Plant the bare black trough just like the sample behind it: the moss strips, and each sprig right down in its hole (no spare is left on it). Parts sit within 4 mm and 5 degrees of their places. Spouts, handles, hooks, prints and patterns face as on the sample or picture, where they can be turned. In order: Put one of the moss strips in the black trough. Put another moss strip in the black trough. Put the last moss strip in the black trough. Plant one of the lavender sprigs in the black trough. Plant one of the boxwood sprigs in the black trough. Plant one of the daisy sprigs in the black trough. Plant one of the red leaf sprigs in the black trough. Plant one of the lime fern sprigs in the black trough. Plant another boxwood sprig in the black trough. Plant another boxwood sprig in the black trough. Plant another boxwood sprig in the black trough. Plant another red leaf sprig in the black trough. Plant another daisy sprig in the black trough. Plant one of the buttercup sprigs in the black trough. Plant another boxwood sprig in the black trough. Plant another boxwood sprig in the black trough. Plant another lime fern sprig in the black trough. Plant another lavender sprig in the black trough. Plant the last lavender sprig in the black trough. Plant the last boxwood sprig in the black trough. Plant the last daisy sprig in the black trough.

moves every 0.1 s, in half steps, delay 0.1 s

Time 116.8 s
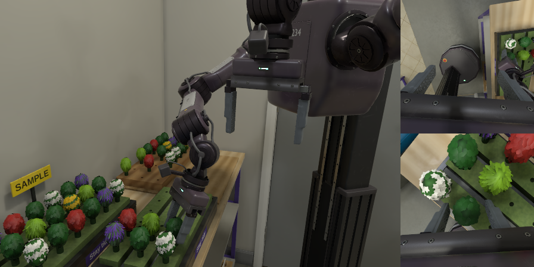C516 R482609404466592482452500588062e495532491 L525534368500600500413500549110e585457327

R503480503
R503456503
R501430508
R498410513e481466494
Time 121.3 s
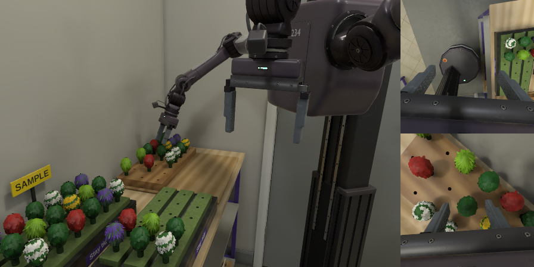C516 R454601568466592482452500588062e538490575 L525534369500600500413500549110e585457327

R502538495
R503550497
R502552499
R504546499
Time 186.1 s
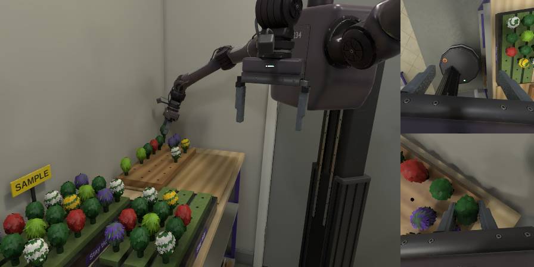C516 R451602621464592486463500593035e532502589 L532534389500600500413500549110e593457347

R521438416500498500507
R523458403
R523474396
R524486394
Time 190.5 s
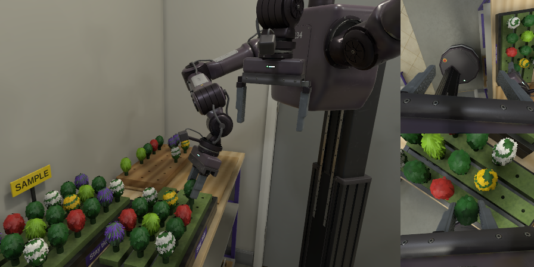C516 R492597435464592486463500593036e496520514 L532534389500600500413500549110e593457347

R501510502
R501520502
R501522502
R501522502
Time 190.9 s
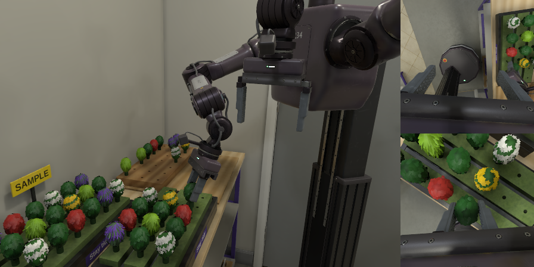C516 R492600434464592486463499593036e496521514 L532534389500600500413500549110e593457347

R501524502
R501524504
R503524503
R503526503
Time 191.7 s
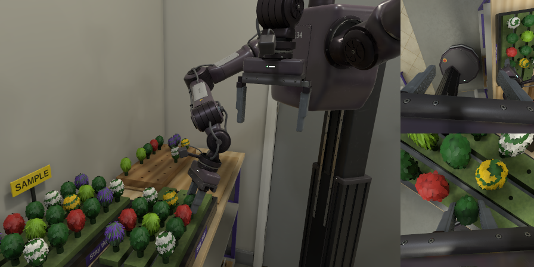C516 R492609434464592486463499593036e498525515 L532534389500600500413500549110e593457347

hold
hold
R501498502500500500500
hold
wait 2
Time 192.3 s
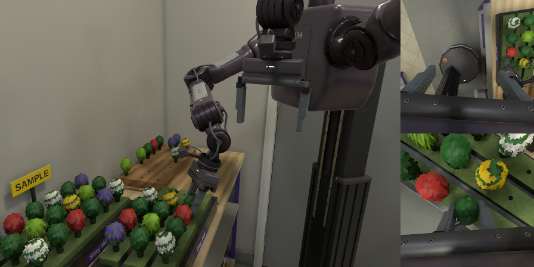C516 R492609434464592486463499593036e498525515 L532534389500600500413500549110e593457347

R501498502500500500526
hold
hold
hold
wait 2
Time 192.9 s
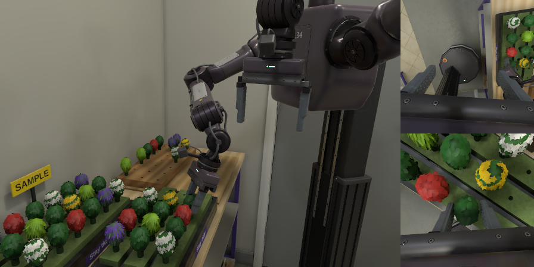C516 R492609434464592486463499593045e498525515 L532534389500600500413500549110e593457347

hold
hold
R503490503
R503464503
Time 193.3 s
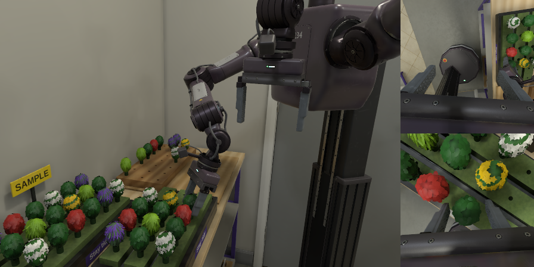C516 R492609434464592486463499593062e498525515 L532534389500600500413500549110e593457347

R502436506
R498412513e480458503
R493410534e470430517
R484434567e473436556
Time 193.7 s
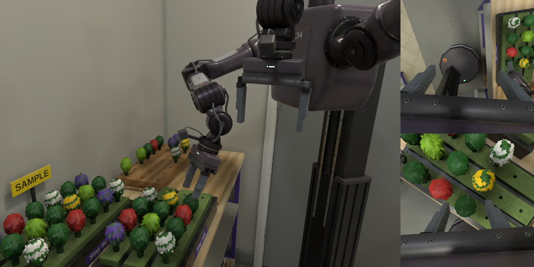C516 R492594436464592486463500593062e496520515 L532534389500600500413500549110e593457347

R477464595e487462594
R473488609e502480612
R471500610500498500500e515486620
R473506609e528486622
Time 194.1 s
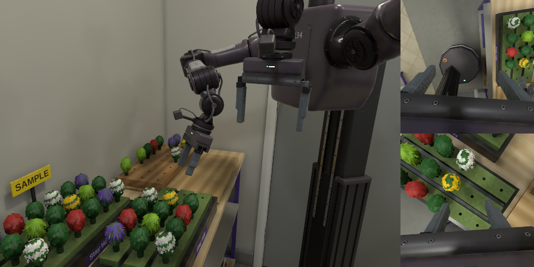C516 R486587457464592486463500593062e493510533 L532534389500600500413500549110e593457347

R474506607500498500500e540484619
R474506605500496500500e552484617
R472506607e562482609
R473506609500498500500e570476600
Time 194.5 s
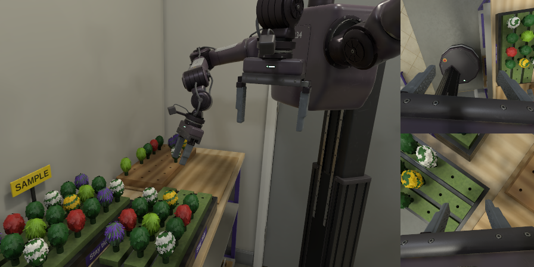C516 R480589480465592485460500592062e502507560 L532534389500600500413500549110e593457347

R473506609500496500500e574472588
R472508607
R472506606500498500500
R472506606500496500500
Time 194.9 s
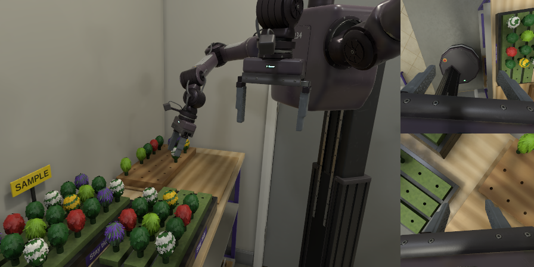C516 R474590504465592484459500591062e518501581 L532534389500600500413500549110e593457347

R472506607
R474506607
R474506607501498502500
R474506605500496500500
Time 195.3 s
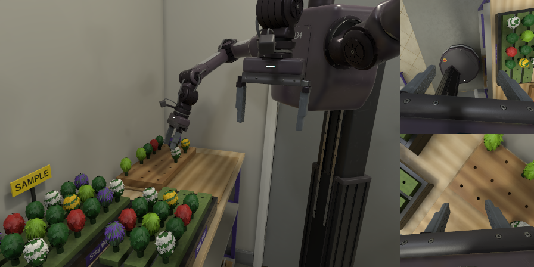C516 R468592525466592484457500590062e534496591 L532534389500600500413500549110e593457347

R472506606500496500500
R474506605
R474506605500498500500
R474504605
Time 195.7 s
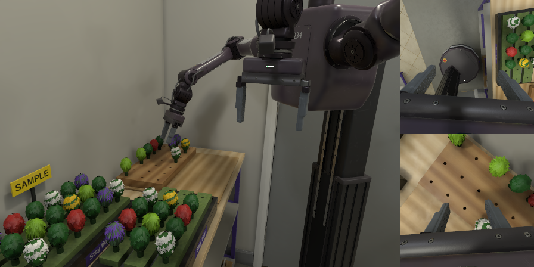C516 R461594551466592482455500589062e542493594 L532534389500600500413500549110e593457347

R474506605501498502500
R474506605501496502500
R474504605
R476506604
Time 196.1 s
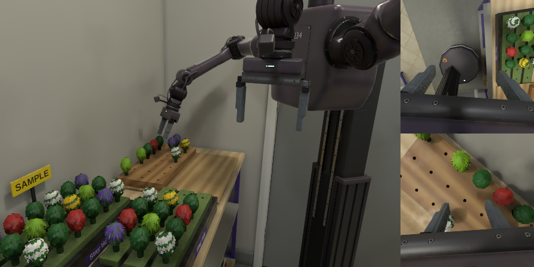C516 R455595572466592482453500588062e543493595 L532534389500600500413500549110e593457347

R475506602500500500500
R473508603
R476512593e454516478
R484520569e454518478
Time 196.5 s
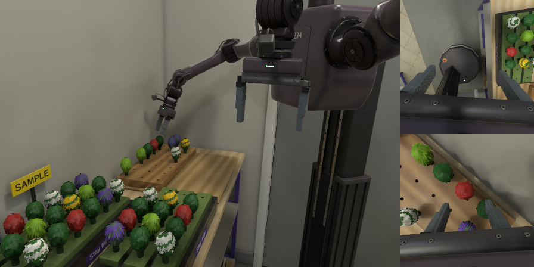C516 R448598598466592481452501588062e537496592 L532534389500600500413500549110e593457347

R488516543503500501500
R500512519
hold
hold
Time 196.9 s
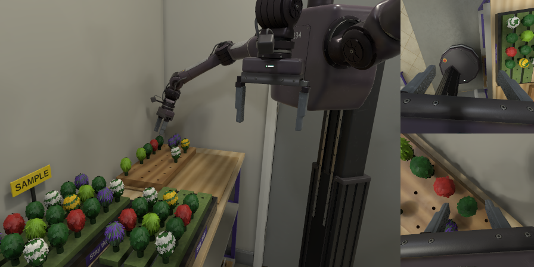C516 R446601606466592481452500588062e530499589 L532534389500600500413500549110e593457347

hold
hold
hold
R501498497
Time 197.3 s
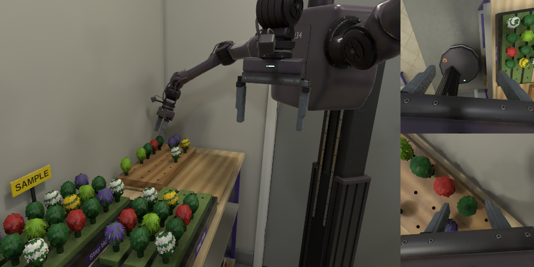C516 R446601606466592481452500588062e530499589 L532534389500600500413500549110e593457347

hold
hold
R503518497
R502540495
R502550495
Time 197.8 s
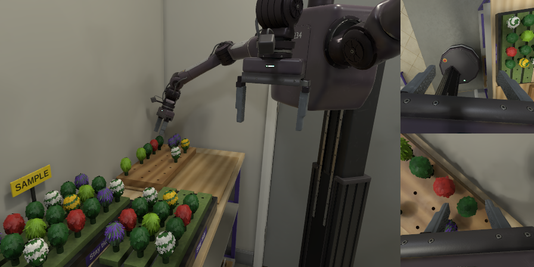C516 R446603606466592481452500588062e530500589 L532534389500600500413500549110e593457347

R503550497
R504544499
R504532499
R504516499
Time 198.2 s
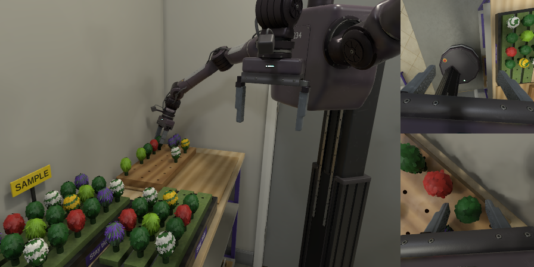C516 R446613605467592481452500588062e526506585 L532534389500600500413500549110e593457347

hold
hold
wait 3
R502496499
hold
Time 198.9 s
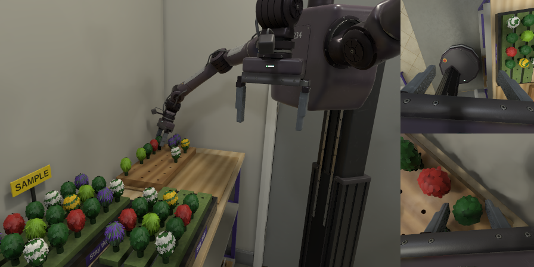C516 R446616606466592481452500588062e525507584 L532534389500600500413500549110e593457347

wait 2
R501498497500500500472
hold
R504496499
hold
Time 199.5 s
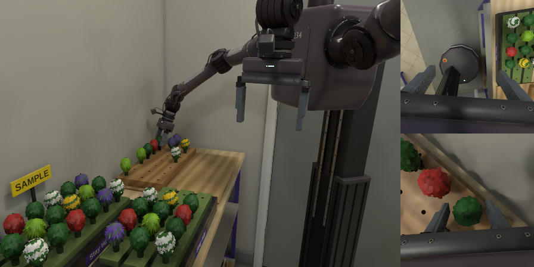C516 R446616605466592481452500588061e525508584 L532534389500600500413500549110e593457347

hold
hold
R501482497
R501452497500500500492
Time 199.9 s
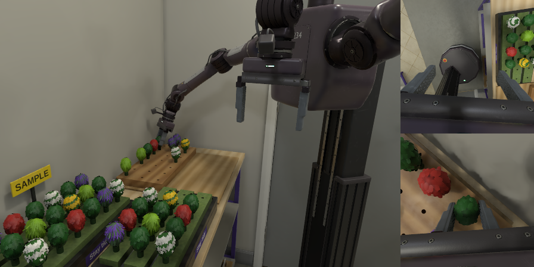C516 R446616605467592481452500588038e525507584 L532534389500600500413500549110e593457347

R504424494
R507404485
R511404464
R516418437
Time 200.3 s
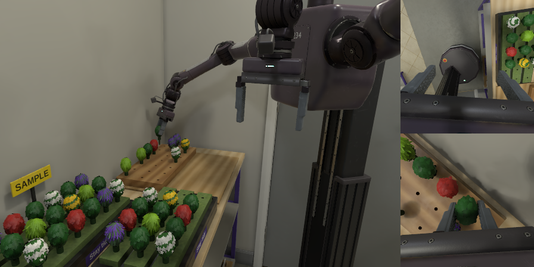C516 R447599603466592482452500588035e532499590 L532534389500600500413500549110e593457347

R520440414500500500507
R522460401
R522478395
R524488394
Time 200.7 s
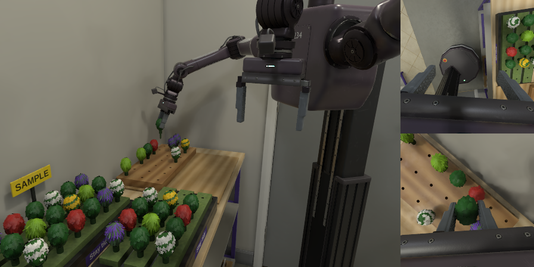C516 R450588587466592482452499588035e542492594 L532534389500600500413500549110e593457347

R526496393
R526500393
R525504391
R525504391
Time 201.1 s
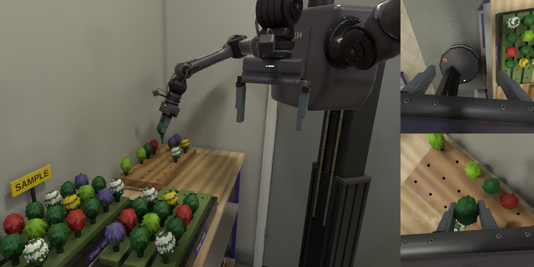C516 R456587561466592482452500588036e544492595 L532534389500600500413500549110e593457347

R526504393
R525506391
R523506392
R521504393e445516477
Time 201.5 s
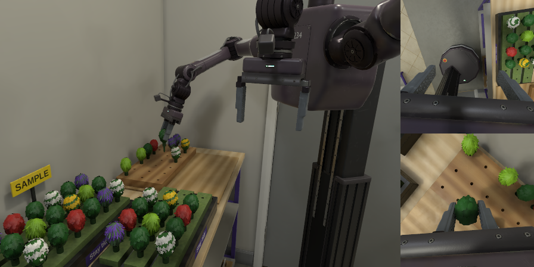C516 R461589537466592482452500588036e539494593 L532534389500600500413500549110e593457347

R521504393e439514471
R519504393e433518462
R519506393e431524456
R517506392e426522446
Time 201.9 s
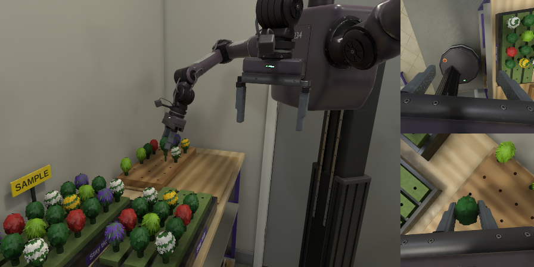C516 R465590513466592482452500588036e527497587 L532534389500600500413500549110e593457347

R513506393
R510504392
R506504392
R500504392
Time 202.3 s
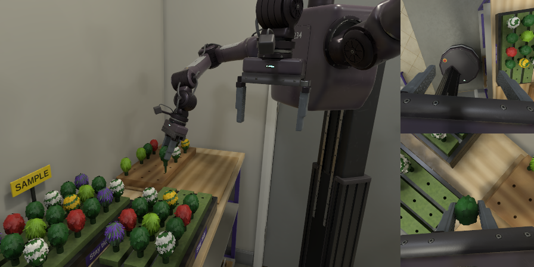C516 R467592489466592482452500588036e511503574 L532534389500600500413500549110e593457347

R498506393e442520402
R497508395e451520399
R494514411e465520408
R496522436e480520433
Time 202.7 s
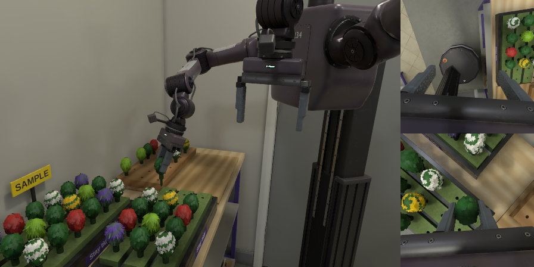C516 R466594466466592482452500588036e498508553 L532534389500600500413500549110e593457347

R500520464498500501500e490512461
R502508489e497504484
Re501504496
hold
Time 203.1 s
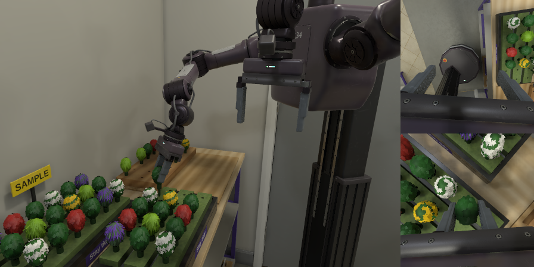C516 R465597458466592482452500588036e495511543 L532534389500600500413500549110e593457347

R501500502
R501504502
R499514504
R500522506
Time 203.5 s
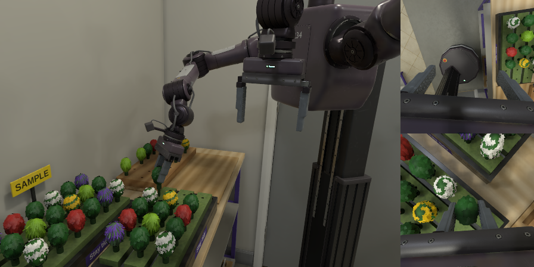C516 R465598459466592482452500588036e495511543 L532534389500600500413500549110e593457347

R502524506
R501524504
R501524502
R503524501
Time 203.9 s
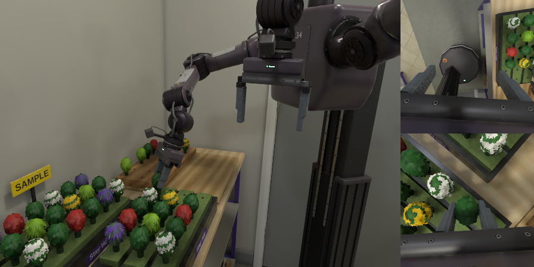C516 R465603459466592481452500588036e496513543 L532534389500600500413500549110e593457347

R503526503
R501526504
R501524504
R503518503
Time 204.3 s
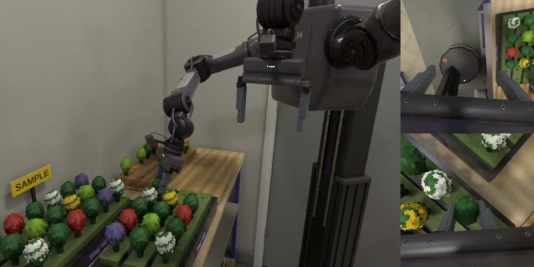C516 R465607459466592481452500588036e497516543 L533534389500600500413500549110e593457347

hold
hold
hold
R501500502500500500500
hold
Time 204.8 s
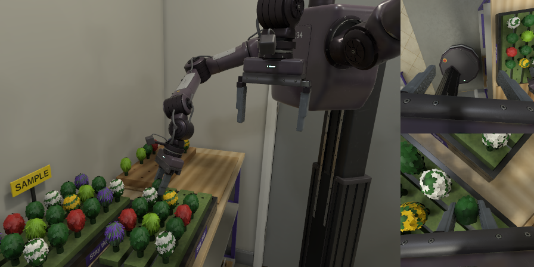C516 R465609459465592481452500588036e497516542 L533534389500600500413500549110e593457347

hold
hold
R503498501
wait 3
R501498502500500500526
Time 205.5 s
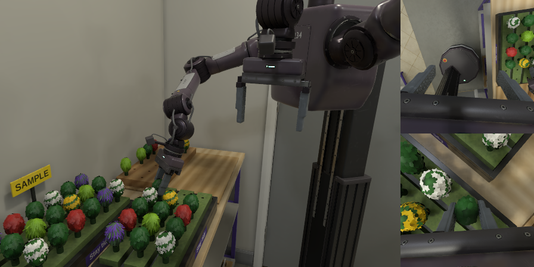C516 R465609459465592481452500588036e497516543 L532534389500600500413500549110e593457347

hold
hold
hold
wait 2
R503494501
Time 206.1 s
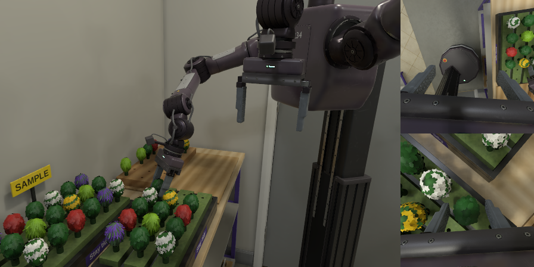C516 R465609459465592481452500588062e497516543 L532534389500600500413500549110e593457347

R503472503
R500446506499500498500
R495422515
R486418526502500499500
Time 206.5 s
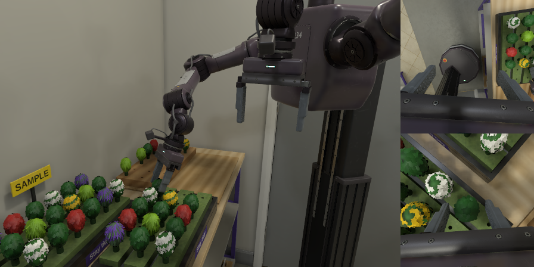C516 R465603459466592481452500588062e497514544 L532534389500600500413500549110e593457347

R466446554e503462539
R452478579
R443498590
R442508593
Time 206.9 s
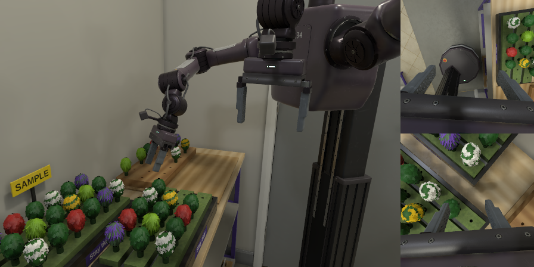C516 R458591470466592482452500588062e498507553 L533534388500600500413500549110e593457347

R444512592
R443510590
R442510588e517486530
R444510588
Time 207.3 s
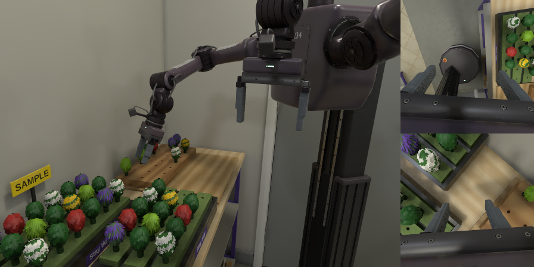C516 R446593488466592482452500588062e504505565 L532534389500600500413500549110e593457347

R443508590
R445510590
R444512588
R449516582
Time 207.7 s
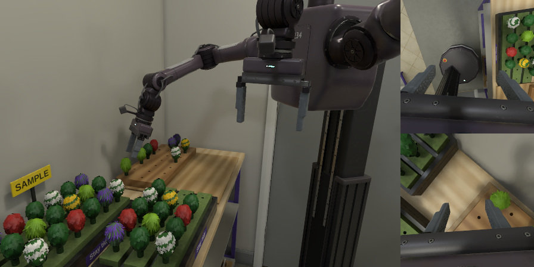C516 R432596510466592482452500588062e507504569 L532534389500600500413500549110e593457347

R463522562
R477524538
R489514517
hold
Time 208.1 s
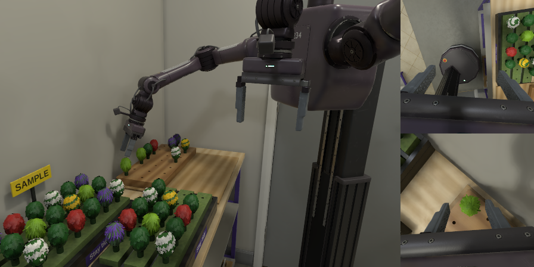C516 R422600524466592482452500588062e507505568 L532534389500600500413500549110e593457347

hold
hold
R504518499
R506540498e490512483
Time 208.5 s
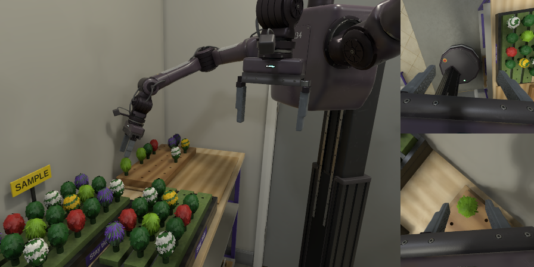C516 R422601525466592482452500588062e507506568 L532534389500600500413500549110e593457347

R506550498
R501550497
R502546499
R502534499
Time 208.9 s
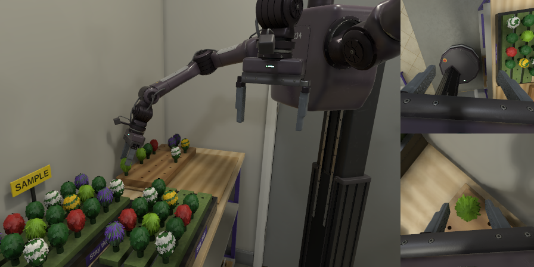C516 R422612524466592482452500588062e505510565 L532534389500600500413500549110e593457347

R504516501
hold
hold
hold
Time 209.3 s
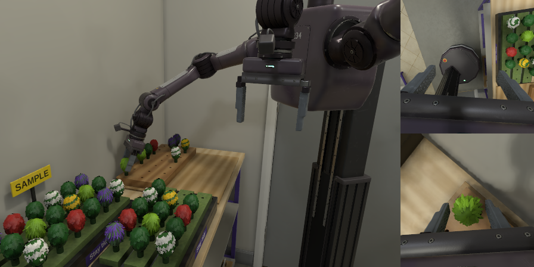C516 R422616524466592482452500588062e505512563 L532534389500600500413500549110e593457347

R502498499500500500472
hold
hold
R503498501
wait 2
